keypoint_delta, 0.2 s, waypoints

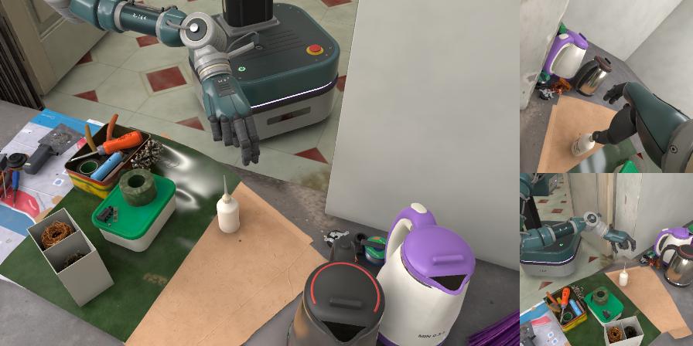R -38 572 584, 11 94 -32, 33 -34 -88, 68, tips 15 5 125, 24 88 126, 6 88 125, -10 40 66, -21 39 59. Camera 785, -1 74 67, 100 1 0

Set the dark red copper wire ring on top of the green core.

R530508489483501495515497501t500500500i500499500m500500500r499500500l500500500
